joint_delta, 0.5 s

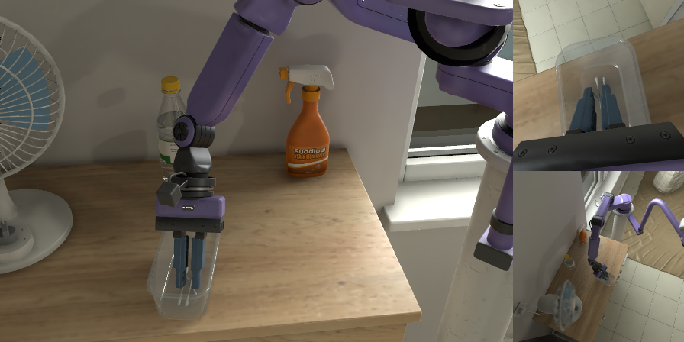R joints 5 -58 64 86 -118 -36 -125, 326 430 27, -31 45 -84, 82 57 0, 13. Camera -112 820 624, 51 -64 -57, -78 -62 0

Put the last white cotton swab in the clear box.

R491515417539448474559500
